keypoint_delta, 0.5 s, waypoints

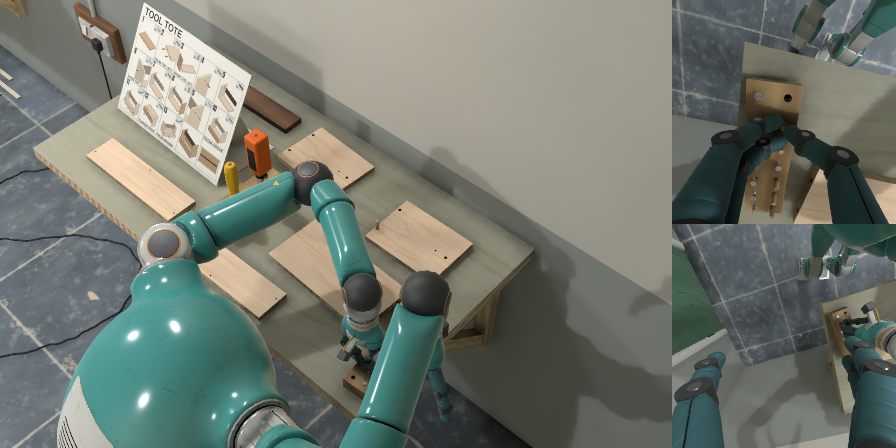R 99 1279 767, 0 100 0, -52 0 85, 126, tips 0 -75 146, 12 74 147, -12 74 147. L 11 1557 980, 1 100 0, -82 0 57, 0, tips 0 9 145, 12 -9 147, -12 -3 145. Base. Camera 1605, -2 76 65, 100 3 0

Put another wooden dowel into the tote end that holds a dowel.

L500477502500501500500501501t500497499i500505498m500500500 B500500500
